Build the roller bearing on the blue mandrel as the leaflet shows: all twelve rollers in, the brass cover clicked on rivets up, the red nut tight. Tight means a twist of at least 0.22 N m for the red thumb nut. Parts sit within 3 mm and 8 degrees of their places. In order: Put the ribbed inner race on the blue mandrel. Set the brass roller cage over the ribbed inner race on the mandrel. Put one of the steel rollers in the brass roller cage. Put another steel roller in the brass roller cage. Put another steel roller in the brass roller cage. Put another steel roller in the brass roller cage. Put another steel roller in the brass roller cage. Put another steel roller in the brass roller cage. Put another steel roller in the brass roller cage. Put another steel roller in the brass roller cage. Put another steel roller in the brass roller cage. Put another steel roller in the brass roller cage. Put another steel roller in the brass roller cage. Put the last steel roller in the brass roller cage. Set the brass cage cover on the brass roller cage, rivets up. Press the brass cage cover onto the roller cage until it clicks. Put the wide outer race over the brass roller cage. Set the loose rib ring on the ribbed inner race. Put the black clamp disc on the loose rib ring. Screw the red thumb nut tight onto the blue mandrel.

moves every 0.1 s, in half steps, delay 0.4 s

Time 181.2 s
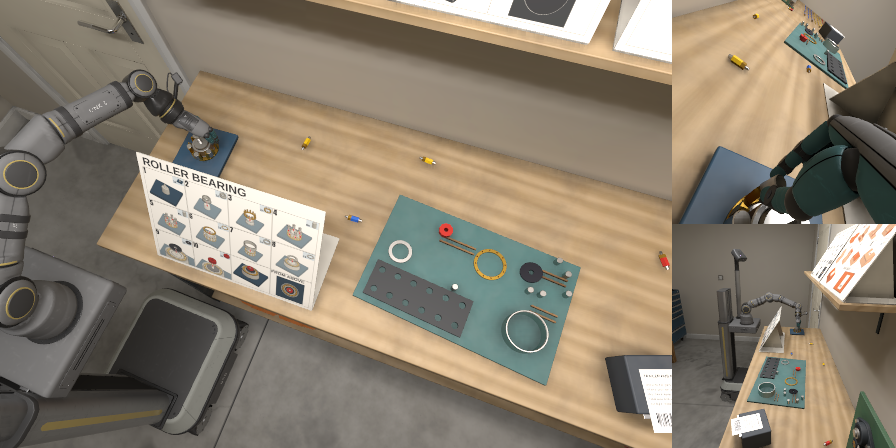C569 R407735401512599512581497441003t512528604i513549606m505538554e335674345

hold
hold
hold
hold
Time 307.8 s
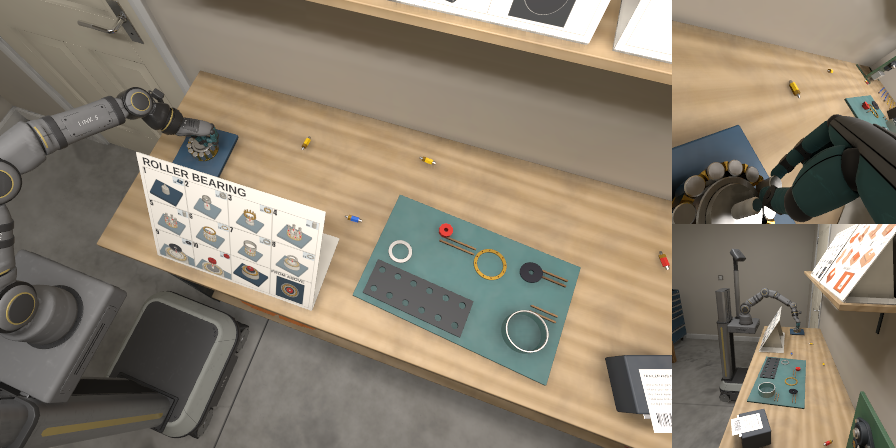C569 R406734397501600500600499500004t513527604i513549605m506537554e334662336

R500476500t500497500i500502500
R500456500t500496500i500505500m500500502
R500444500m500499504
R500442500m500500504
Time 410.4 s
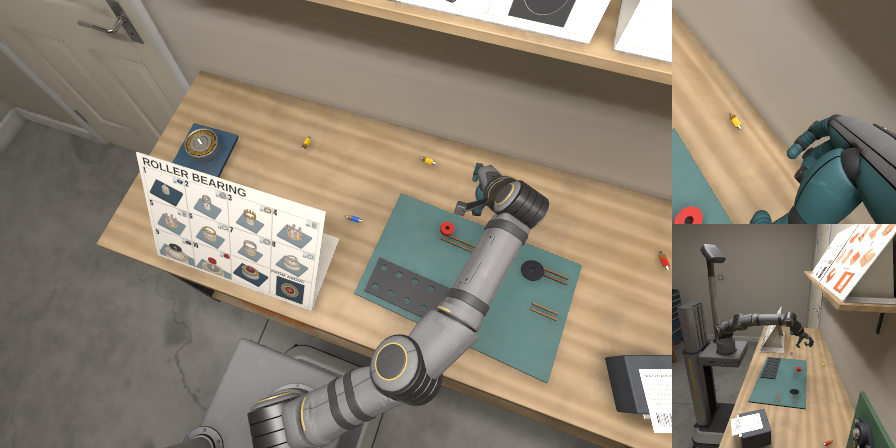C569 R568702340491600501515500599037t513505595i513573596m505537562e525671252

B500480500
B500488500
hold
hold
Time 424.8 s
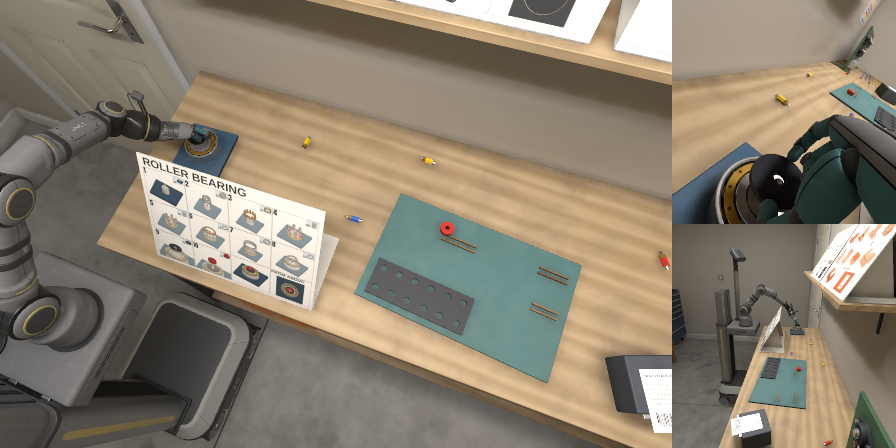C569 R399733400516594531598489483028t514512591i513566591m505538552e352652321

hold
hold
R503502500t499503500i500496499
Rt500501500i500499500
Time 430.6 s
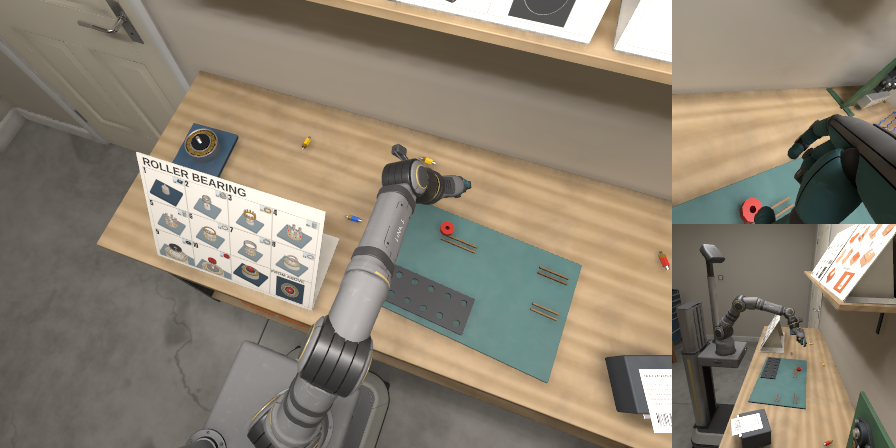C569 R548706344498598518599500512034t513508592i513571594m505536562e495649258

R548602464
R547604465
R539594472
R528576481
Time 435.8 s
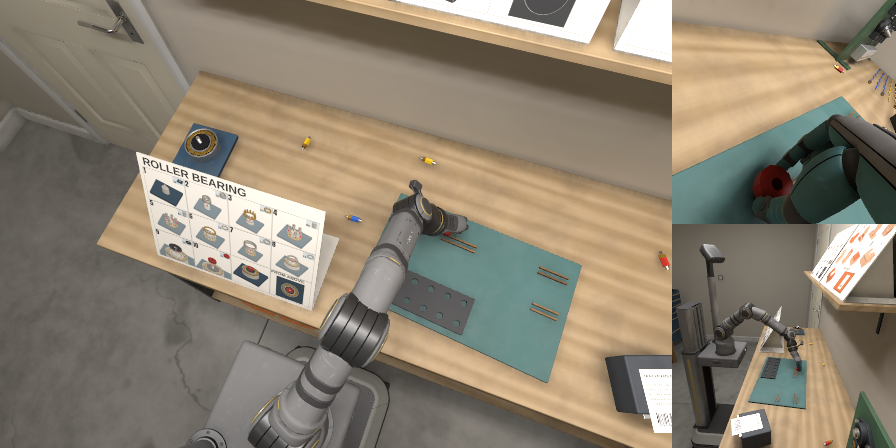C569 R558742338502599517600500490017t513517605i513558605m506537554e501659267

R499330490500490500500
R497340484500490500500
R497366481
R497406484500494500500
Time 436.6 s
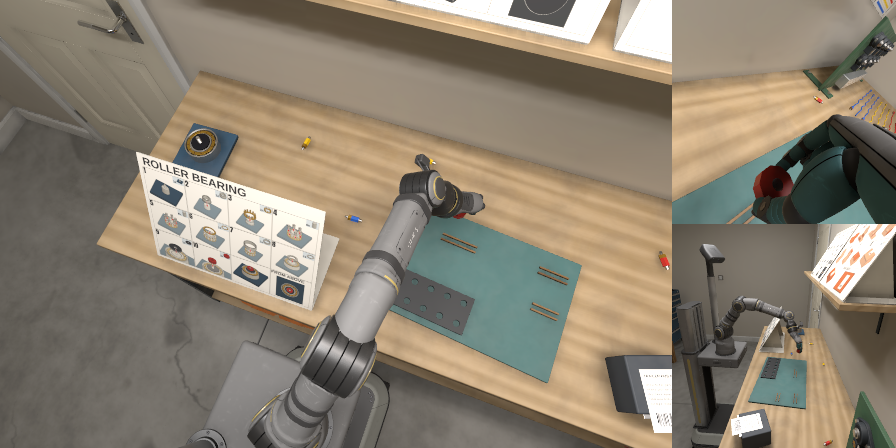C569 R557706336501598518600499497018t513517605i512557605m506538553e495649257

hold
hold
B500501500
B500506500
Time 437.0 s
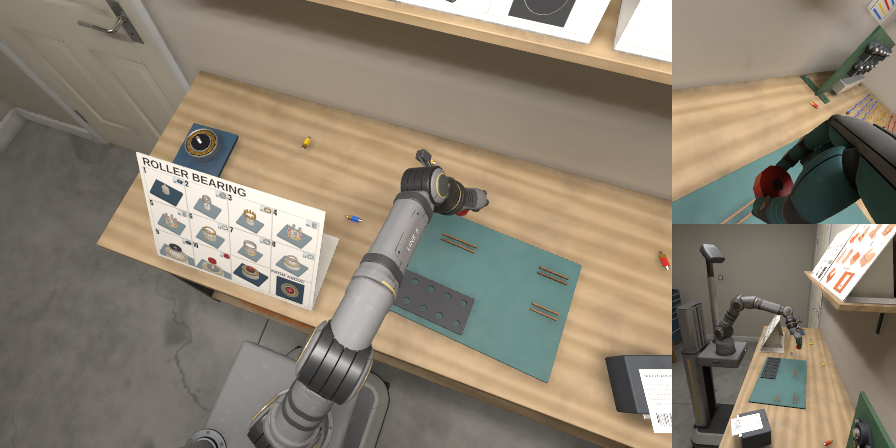C569 R557703335501598517600500498018t513517605i512557605m506538553e494648256

B500513500
B501521500
B501528500
B501535500
B500541500
B501547500
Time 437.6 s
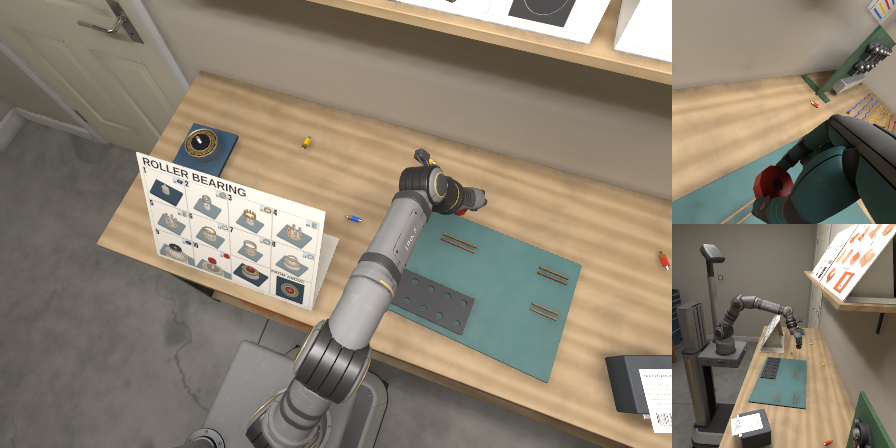C569 R555703336501598518600500498018t513517605i512557605m506538553e490648257

B501553499
B502559499
B501564500
B501568500
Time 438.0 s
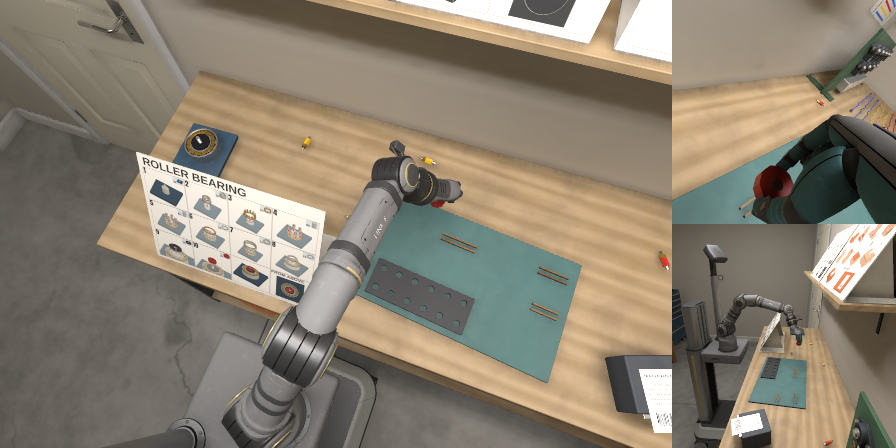C569 R541703342501598517600500498018t513517605i512557605m506538553e476648263

B501571500
B502574499
B502577500
B502579500
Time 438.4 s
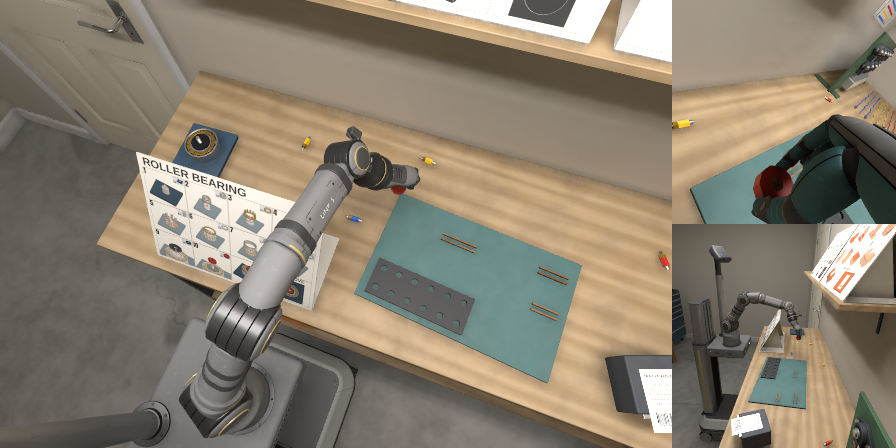C569 R519703351501598517600500498018t513517605i512557605m506538553e453648273

B502580500
B502580499
B502579499
B501578500
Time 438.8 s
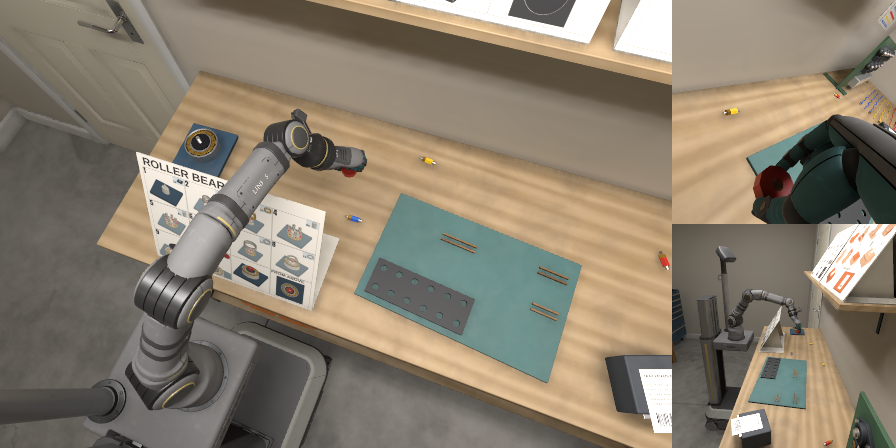C569 R492703362501598517600500498018t513517605i512557605m506538553e425648284

B501576500
B501574500
B502571499
B502567499
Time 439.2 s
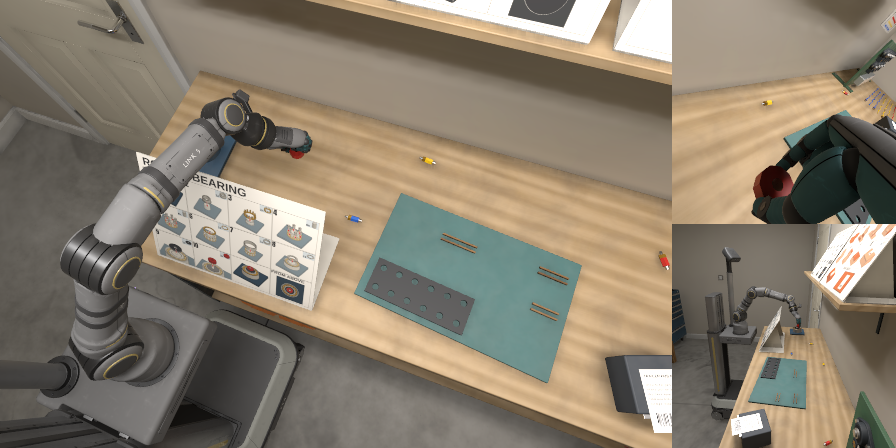C569 R463703375501598517600500497018t513517605i512557605m506538553e396648297

B502563500
B501558500
B501552500
B501546500
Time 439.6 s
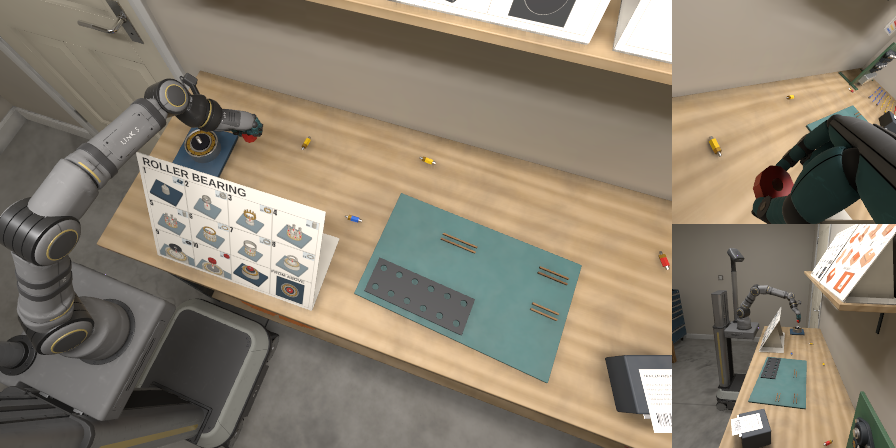C569 R436703386501598517600499497018t513517605i512557605m506538553e370648308

B501540500
B501534500
B500527500
B500519500
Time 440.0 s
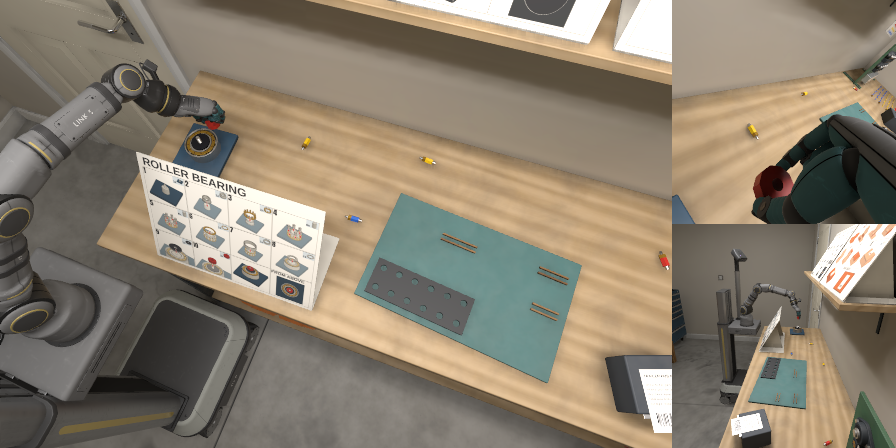C569 R415702394501598517600499497018t513517605i512557605m506538553e350648316

B500512499
hold
hold
hold
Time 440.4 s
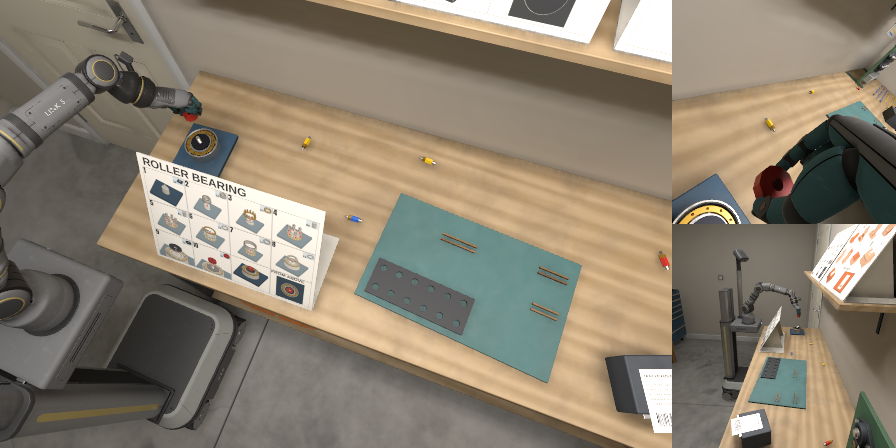C569 R403703400501598517600499497018t513517605i512557605m506538553e339648320

hold
hold
R497520500
R494542500
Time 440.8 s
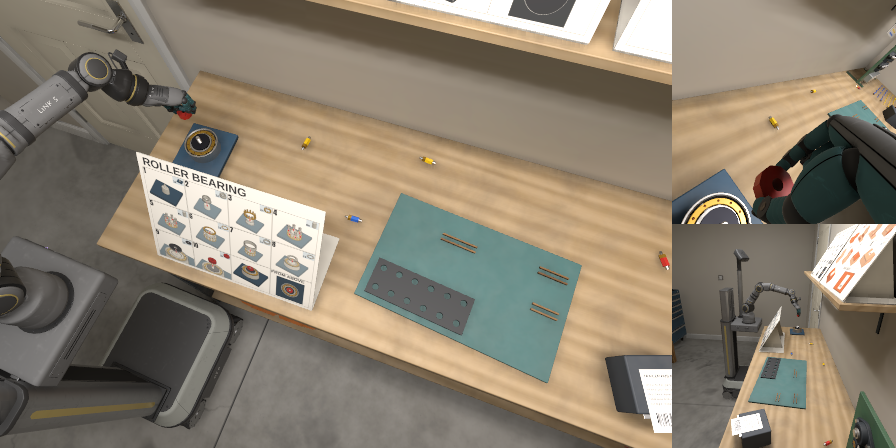C569 R401703400501598517600500497018t513517605i512557605m506538553e338648321

R490564501t500517496
R489574502
R489574502
R490568504
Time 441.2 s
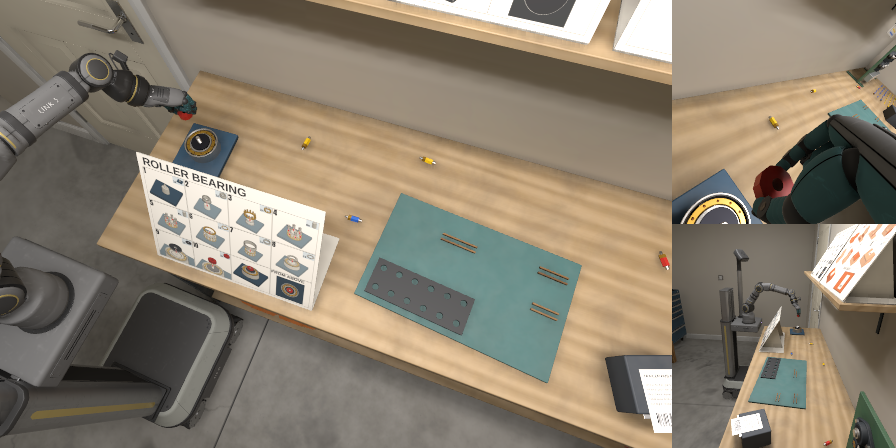C569 R401705400501598518600500497018t513517605i512557605m506538553e338648321

R493548501
hold
hold
R500504500
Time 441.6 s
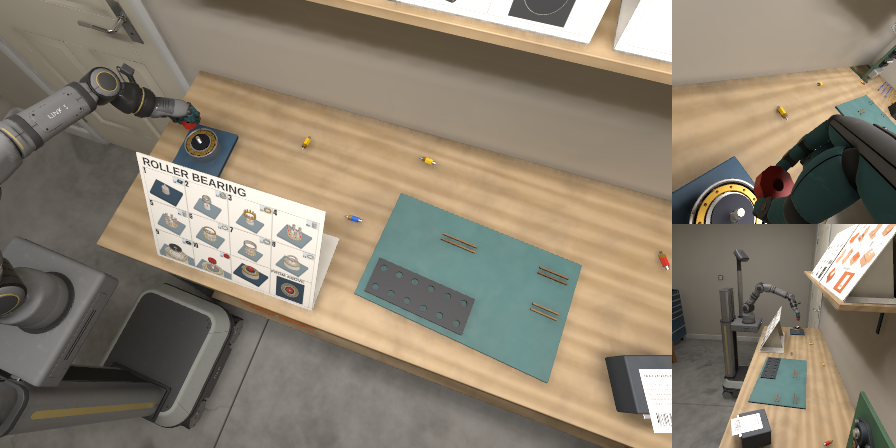C569 R400715400501598517600499497018t512518604i512557605m506538553e338649323

hold
hold
R501520502
R501538502
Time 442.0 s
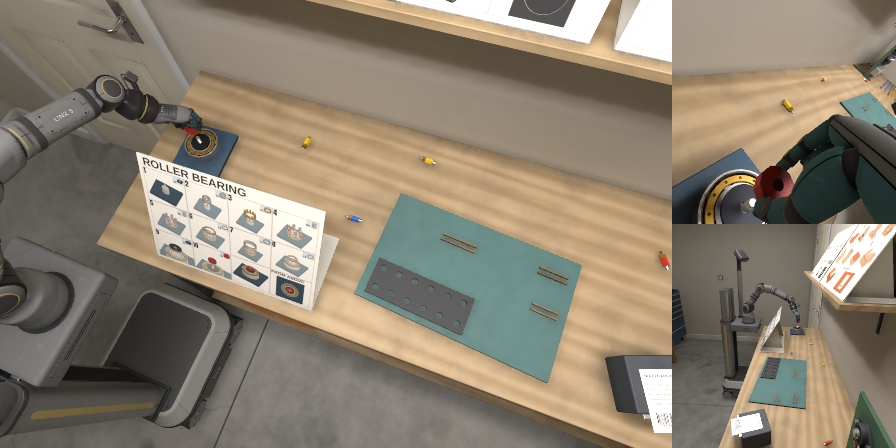C569 R399719400501598517600500497018t512518604i512557605m506538553e338650323

R501550502
R501548502
R501542502
R500536500
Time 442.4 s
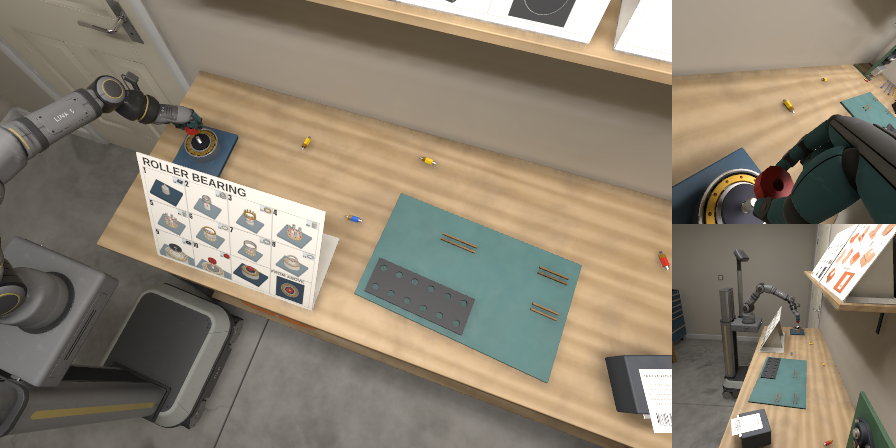C569 R399721401501598517600500497018t512518604i512557605m506538553e339650324

R500526500
hold
hold
hold
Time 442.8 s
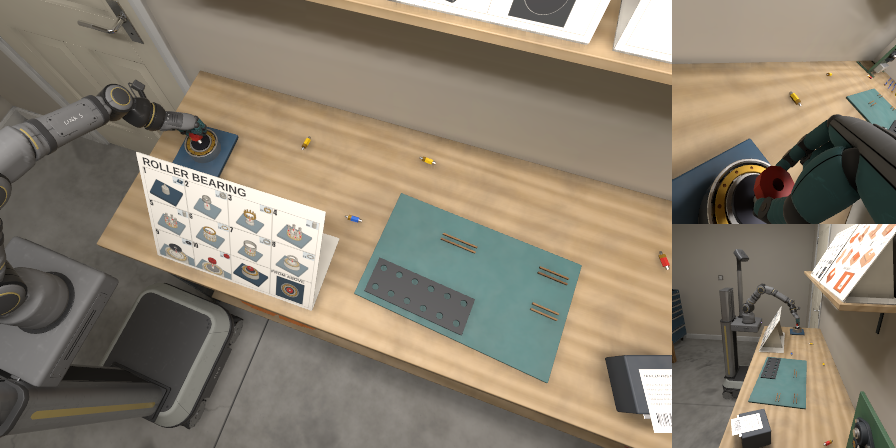C569 R399728401501598517600500497018t512517604i512557605m506538553e340652326

R516500515t502513497i502488497
R522500528t501505499i501496499
R499500533t501500500i500501500
R470500521t501500500i499505501
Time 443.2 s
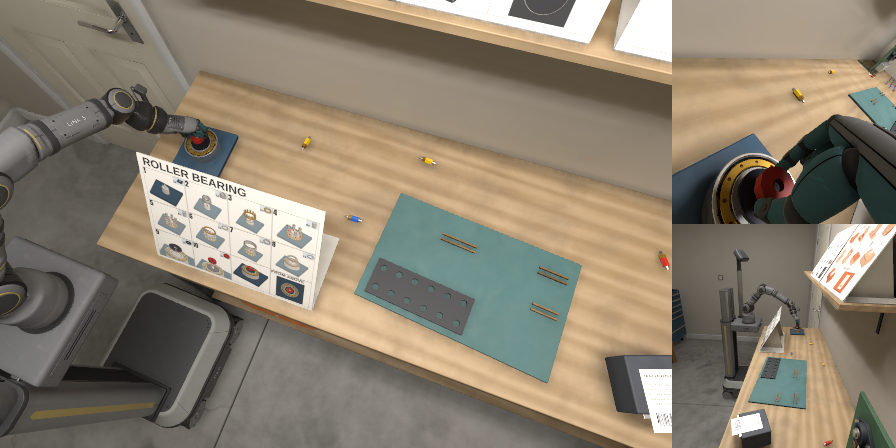C569 R399730401501598517600500497017t512517604i512557605m506538553e340652326

R464500492t500499500i499506501
R473498466t500498500i500506500m500499503
R488498447t500499500m500500505
R496500437m500500505
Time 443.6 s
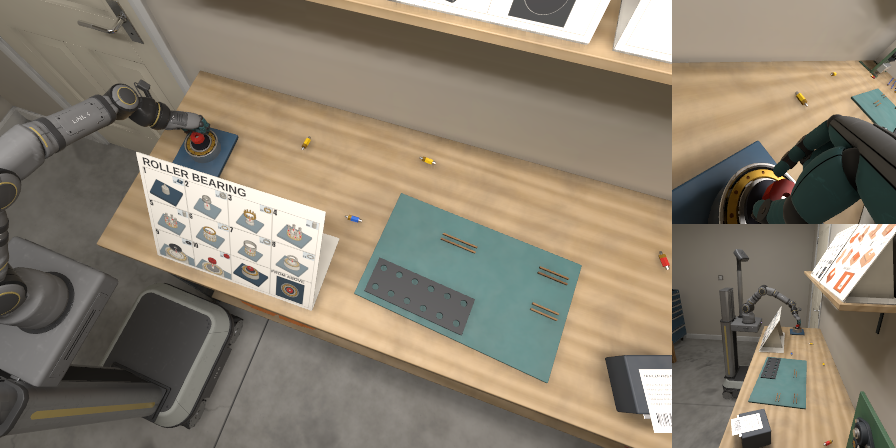C569 R399730404501598517600500497018t512517604i513556605m506538553e341654329

R521500448t500501500m500500503e503484470
R543500470i499493499
R545500506
R529500533i500499500m500500502
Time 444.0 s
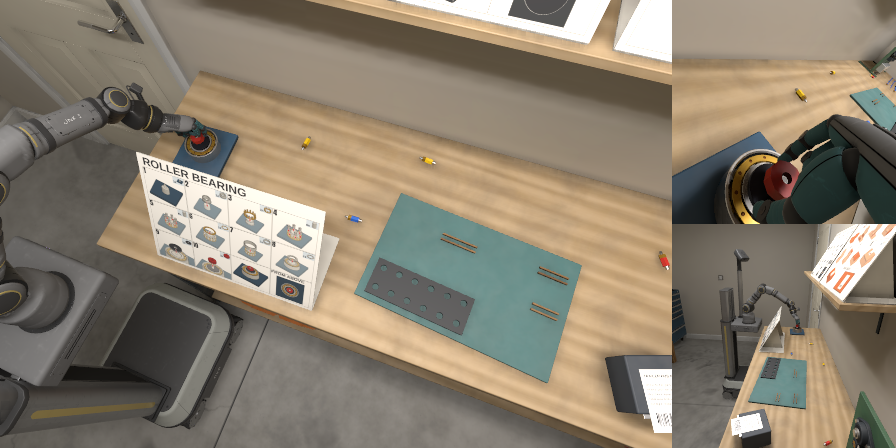C569 R396730399501598518600499497025t512515604i513568606m506537557e338650325

R513500552t501500500m500500503
R504500560
R482502550t507505500
R460500530t508509500
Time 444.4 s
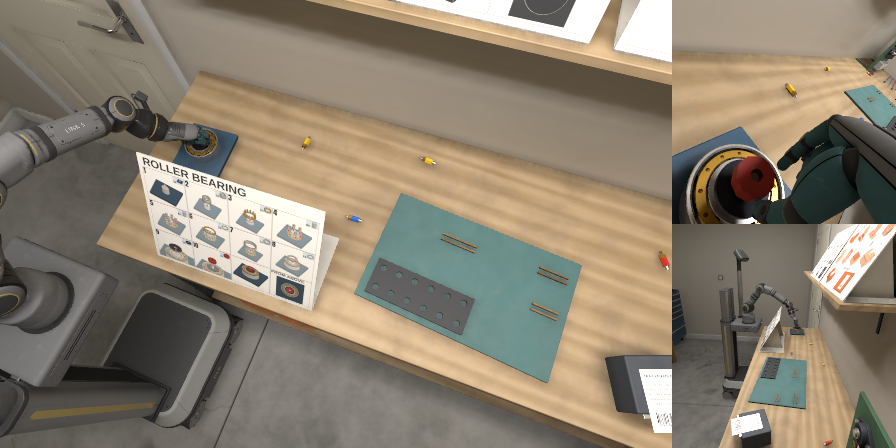C569 R401730397501599517600500497023t509514604i512562605m506537559e340651324

R458500497t506510500
R471498467t501503500m500500501
R487498448t499500500
R496500440t498498500
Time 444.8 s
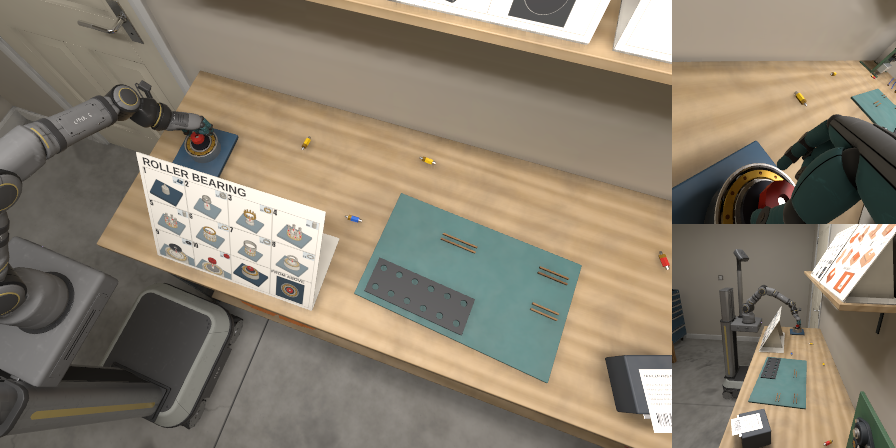C569 R400730404501598517600500497023t513514604i512562605m506537561e341654329

R519500449i499495500
R543500470i499493499
R545500503i500493499
R530502532i500498500
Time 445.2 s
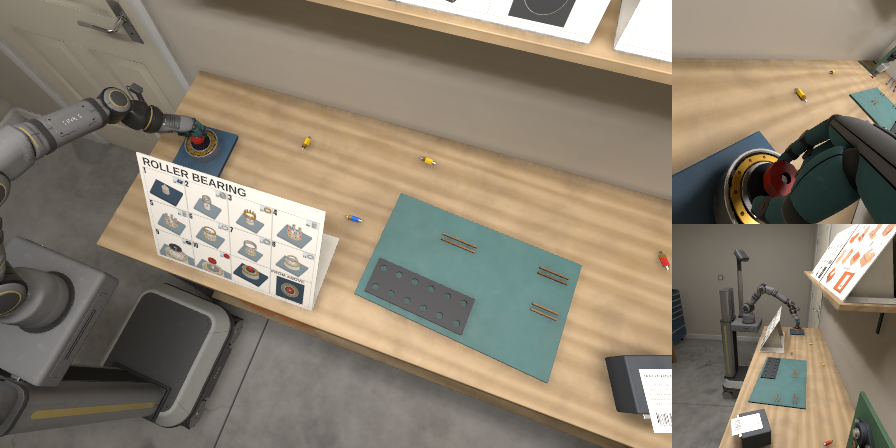C569 R396730399501598518600499497023t514517604i513568606m506537562e338650325

R513500552i501501500
R506500561
R481502551t506506500i500501500
R460502530t508510500e492502509
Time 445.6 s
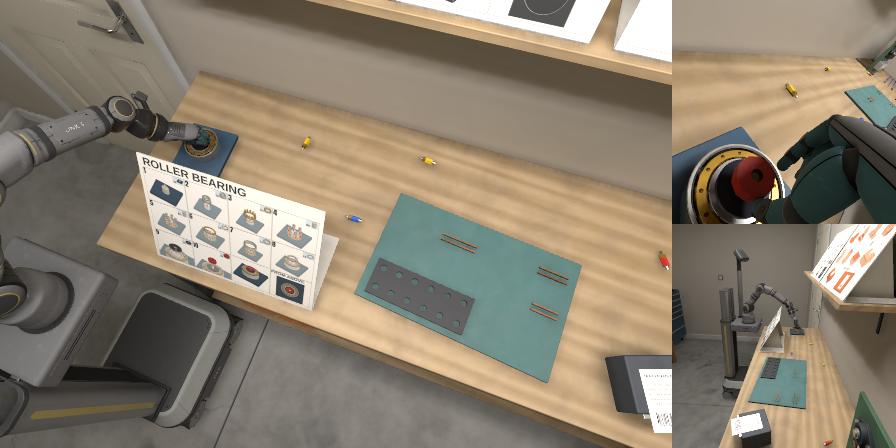C569 R401730397501598517600500497023t510514604i512561605m506537562e340651325

R458500494t506510500
R471498467t501503500
R487498448t499499500
R496500440t498498500
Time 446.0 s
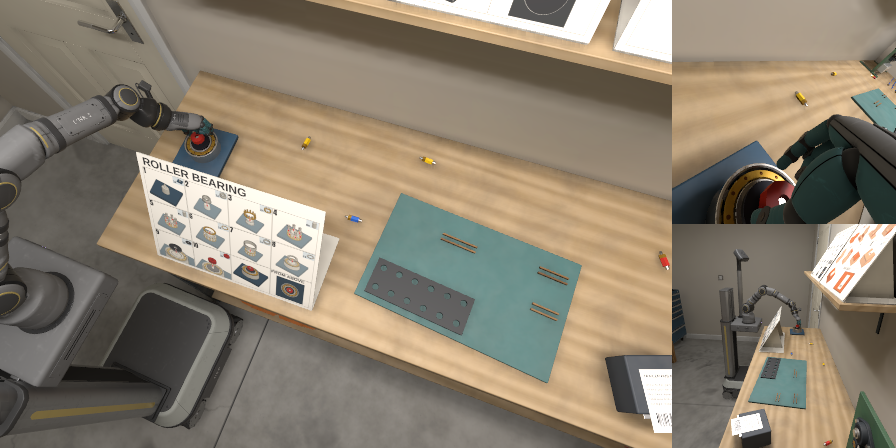C569 R400730404501599517600500497022t513515604i513563605m506537562e341654329

R519500449i499495500
R543500470t499499500i500492500
R545500506
R529502533i500499500
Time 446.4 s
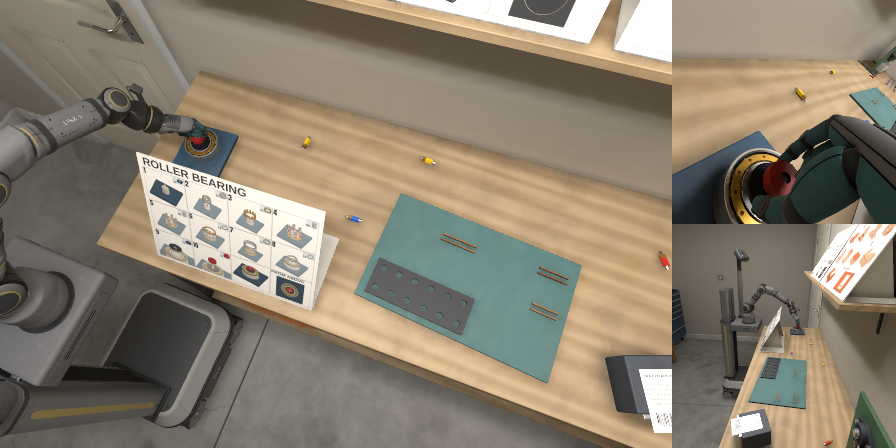C569 R396730399501598518600499497023t514517604i513568606m506537562e338650325

R515500553
R506500561
R482502550t507506500
R458502528t508510500
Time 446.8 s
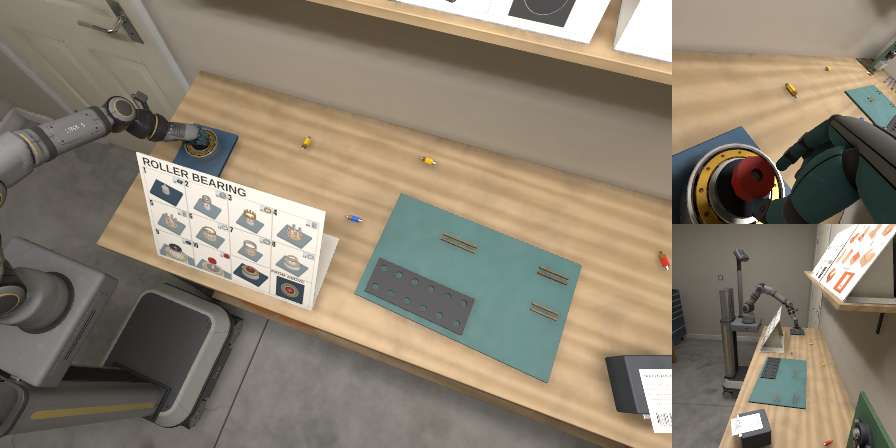C569 R401730397501599517600500497023t510514604i513561606m506537562e340651324

R456500496t506510500
R471498467t501503500
R487498448t499499500
R497500439t498498500
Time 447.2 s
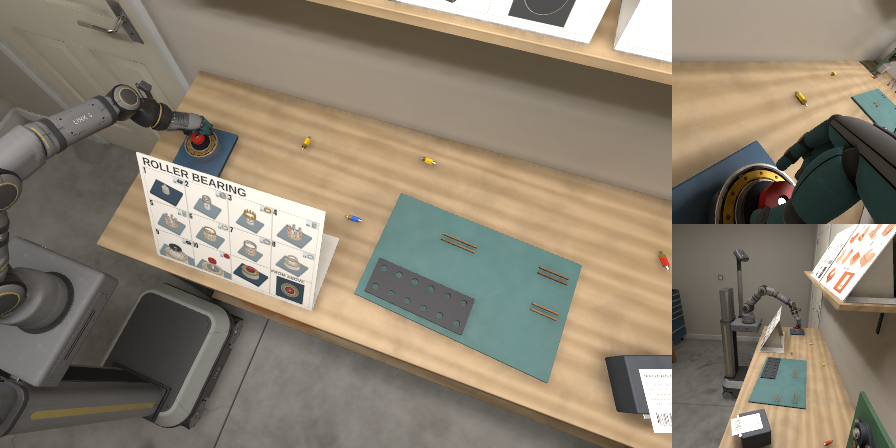C569 R400730404501599517600500497022t513515604i513562606m506537562e341654329

R519500449i499495499
R543500470i500492499
R545500506i500494499
R531502529i500499500
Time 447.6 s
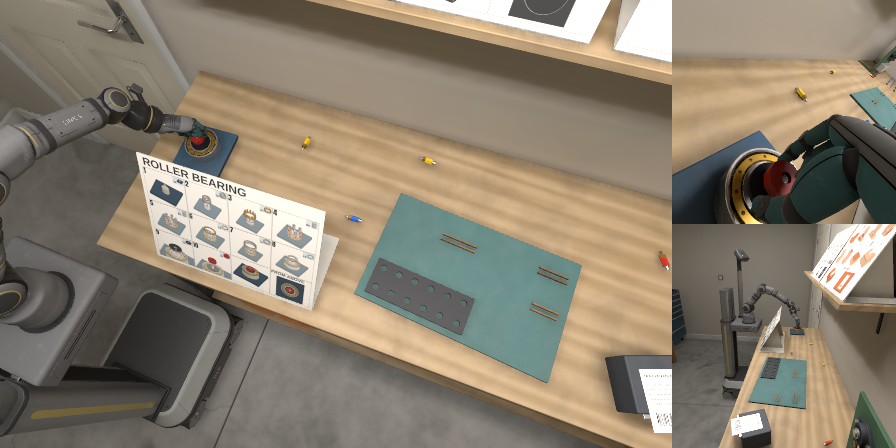C569 R396730399501598518600499497023t514517604i513568606m506537562e338650325

R508500533i500501500
hold
R500500516t506505500
Rt507507500
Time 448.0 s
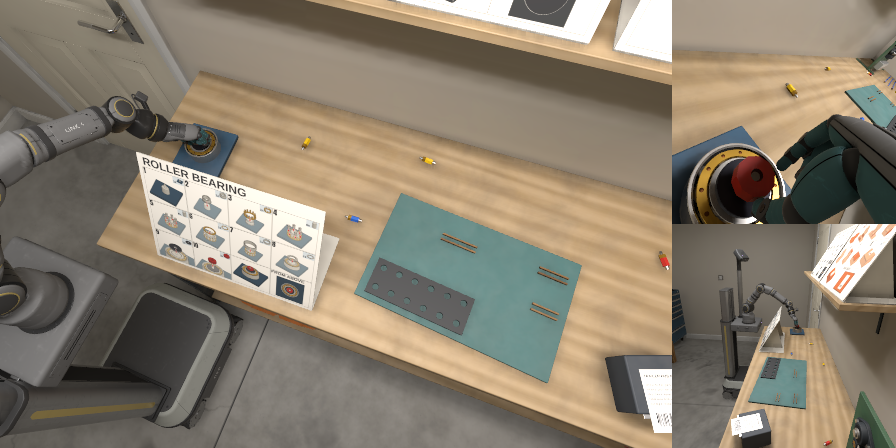C569 R401730397501598517600500497023t510514604i513561605m506537562e340651325

R504500505t507508500
Rt507510499
Rt506511499
Rt506512499
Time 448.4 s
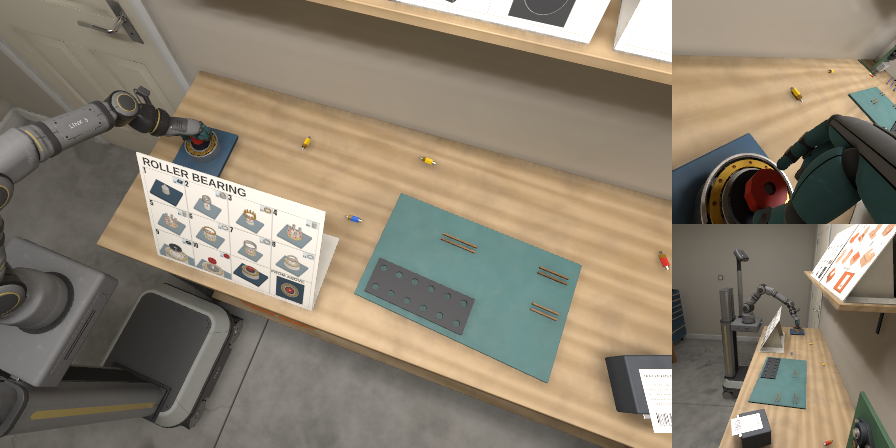C569 R401730399501598517600500497026t509511605i513562605m506537562e340652326

Rt504513499
hold
Rt502514498
Rt502514498
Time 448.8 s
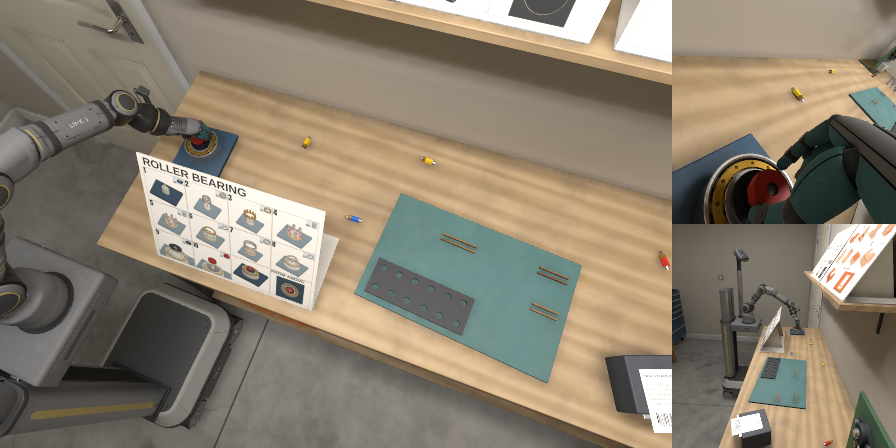C569 R400730400501598517600500497026t514511605i513562605m506537562e340652327

Rt501515498
R512498514
R516498531t500516498
R496498535e510518518
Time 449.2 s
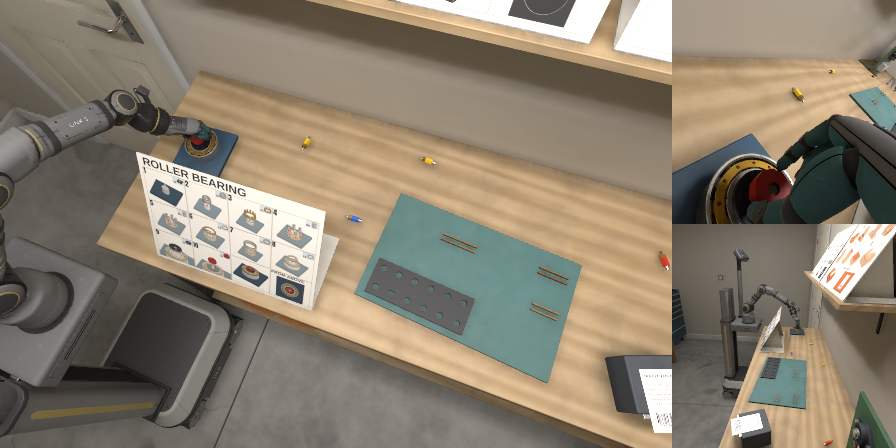C569 R400730400501598517600500497024t515513605i513562605m506537562e340652327

R466500525t500516497
R458500497t499512497
R469498471t498505498
R485498452t498493501
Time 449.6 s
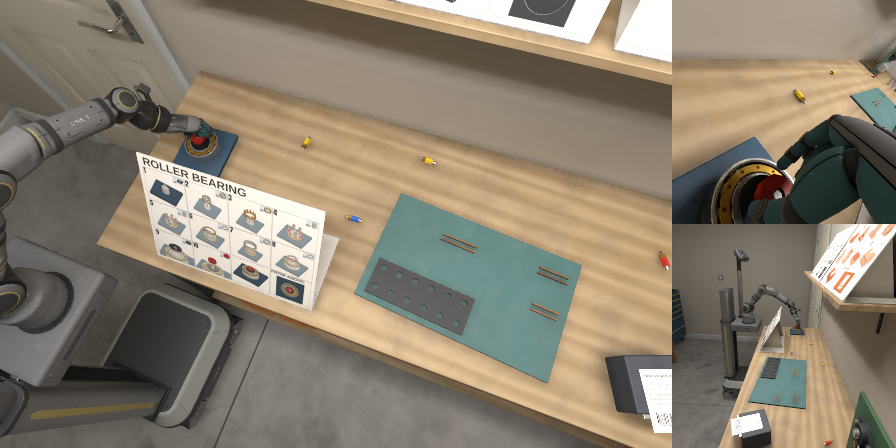C569 R401730403501598517600500497020t515518605i513562605m506537562e341654329

R493500440t498489502
R514500446t499489502
R541500465i499493500
R547500499i500493500
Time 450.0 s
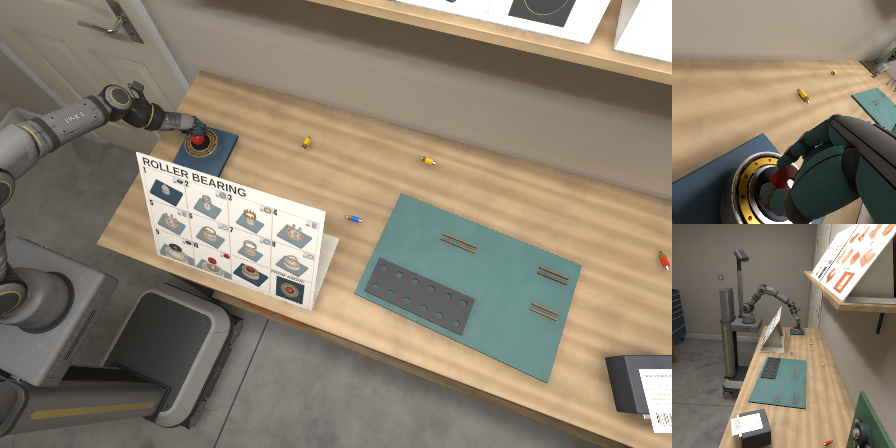C569 R396730402501598518600499497011t514527602i514566605m506537562e339652327

R533500529i500498500
R516500549
R510500560i500501500
R488502553t506505500
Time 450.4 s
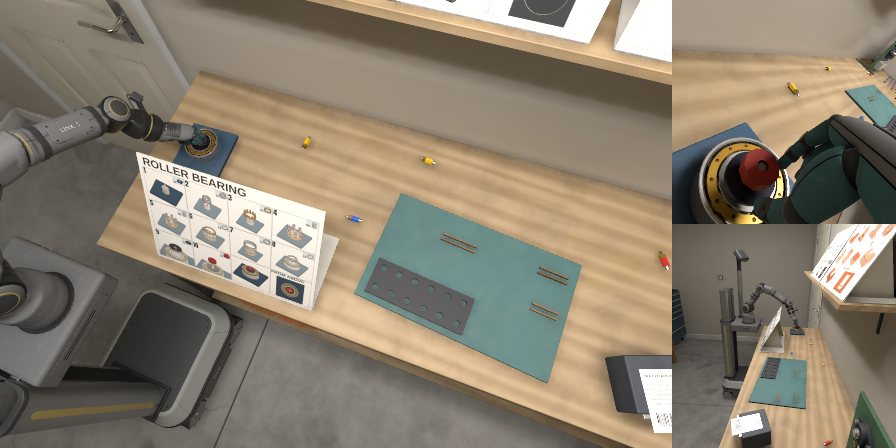C569 R400730395501598518600500497020t513517604i513562605m506537562e339650324

R461502534t508509500i500501500
R456500501t506510500
R468498472t502504500
R484498451t499500500
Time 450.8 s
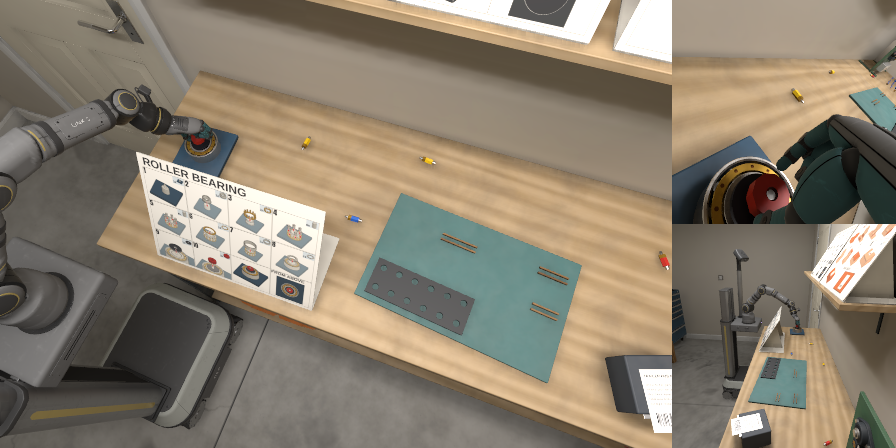C569 R401730403501599517600500497028t509509604i513562605m506537562e342654328

R491500441
R512500447
R542500466t499499500i499493499
R547500499i500492499e528516502
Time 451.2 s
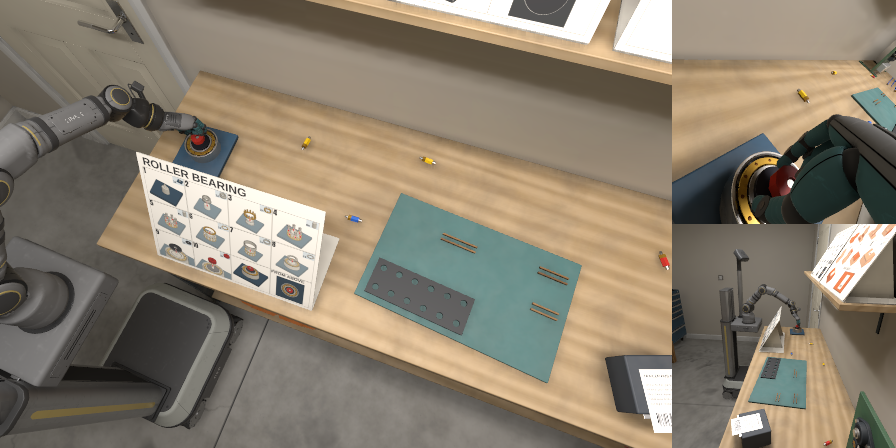C569 R396730402501598518600499497021t514518604i513566606m506537562e338652327

R535502528i500497500
R516500549i500500501
R510500560
R488500553t506505500i500501500
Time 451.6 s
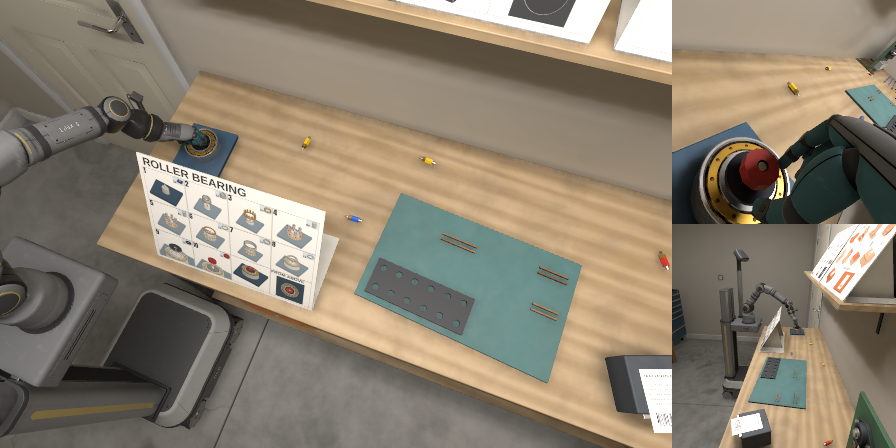C569 R400730396501598517600499497020t513517604i513562605m506537562e339650324

R459502535t508510500
R454500503t507511500
R468500472t502505500
R485498452t499500500
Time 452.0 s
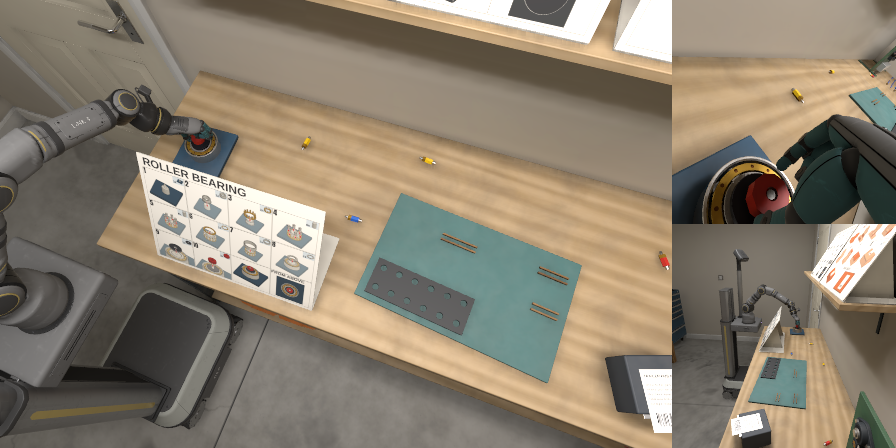C569 R401730403501599517600500497028t509509604i513562606m506537562e342654328

R493500440t498498500
R514500446
R541500465i499493499
R547500499i500493499
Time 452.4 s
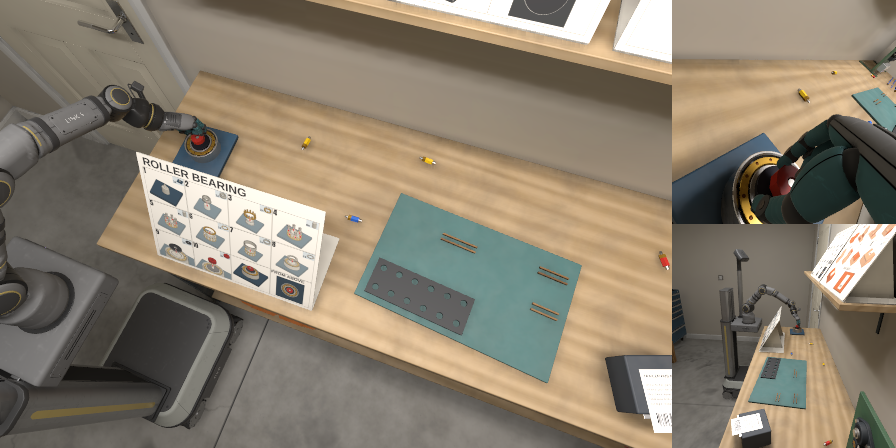C569 R396731401501598518600499497022t514518604i513567606m506537562e339652327

R534500526i500498500
R516500549
R510500560i500501500
R486502554t506505500
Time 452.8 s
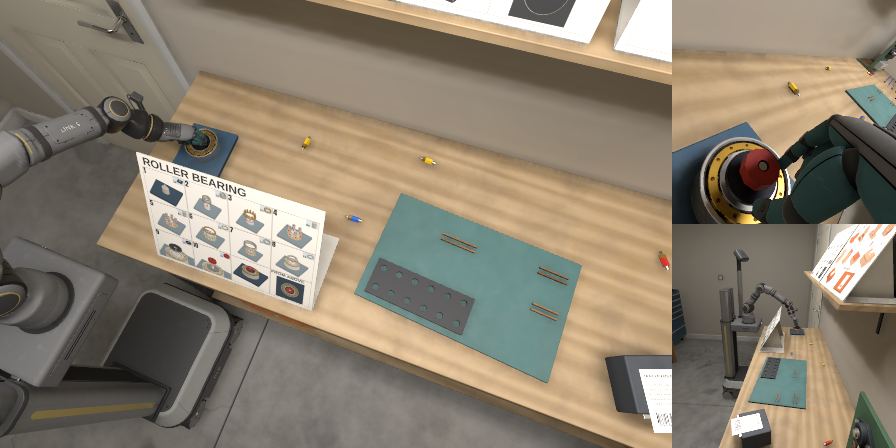C569 R400731396501598518600500497020t513517604i512562605m506537562e339650324

R462502536t508509500
R456500501t506511500
R468498472t502504500
R484498451t499500500
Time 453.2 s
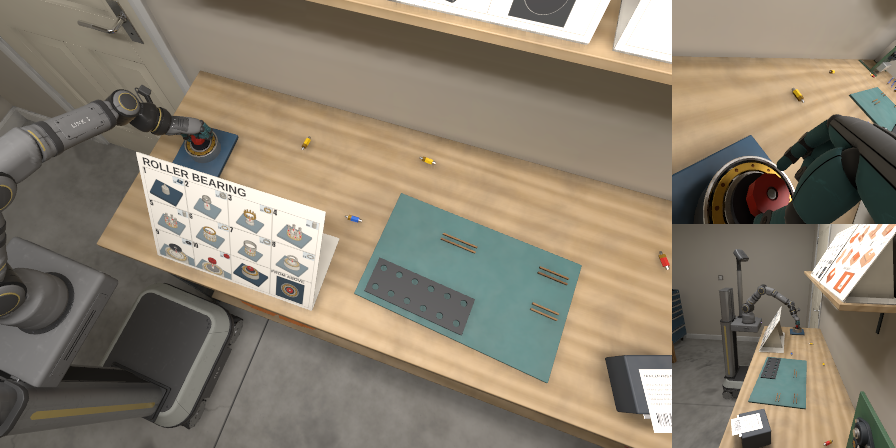C569 R401731403501599517600500497028t509509604i513562605m506537562e341654328

R493500440
R514500446e501480467
R541500465t499499500i499493500
R547500499i500493500
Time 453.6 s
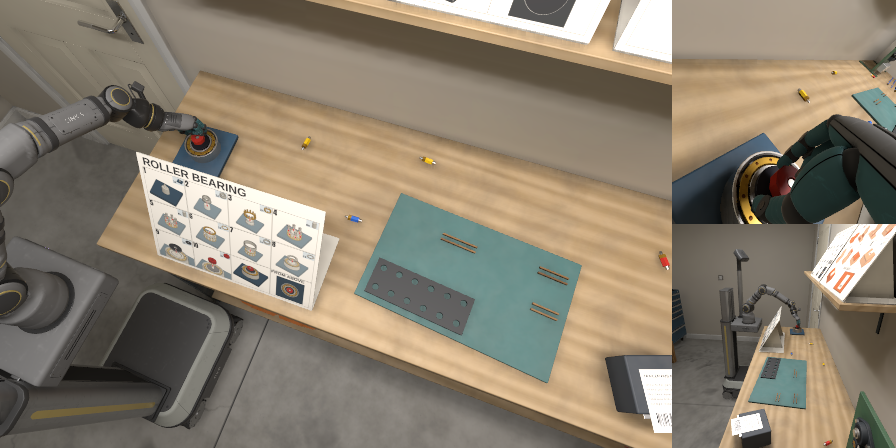C569 R396731402501598518600499497021t514518604i513566605m506537562e338652327

R532500528i500498500
R512500535
Ri500501500
Rt506504500
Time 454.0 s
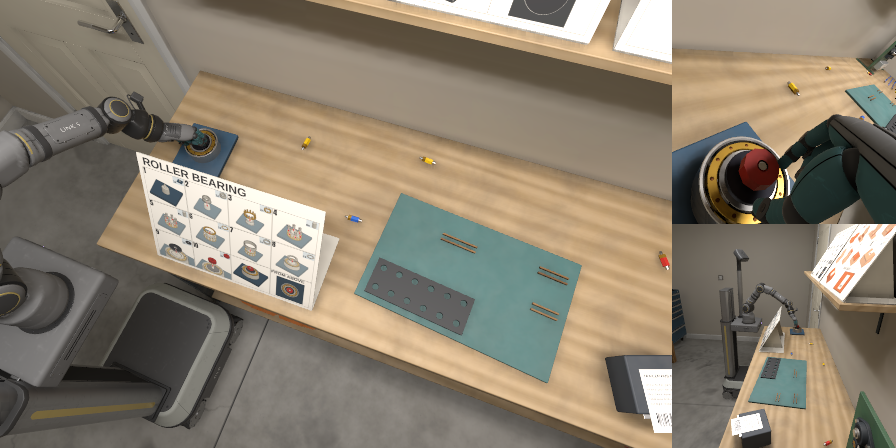C569 R400731395501598518600499497020t513517604i512562605m506537562e339650324

R502500509t507506500
Rt508508500
Rt508510500
Rt507511500
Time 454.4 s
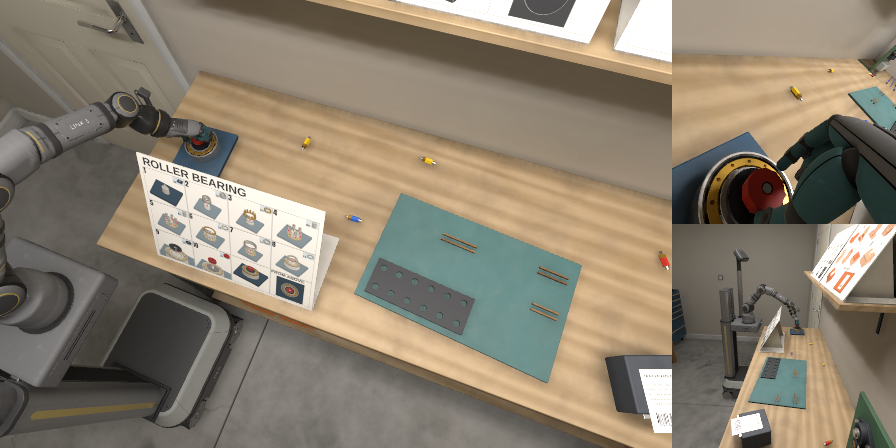C569 R401731399501599517600500497026t508511604i513562605m506537562e341652326

Rt506512499
Rt504513499
Rt503513498
Rt502514498
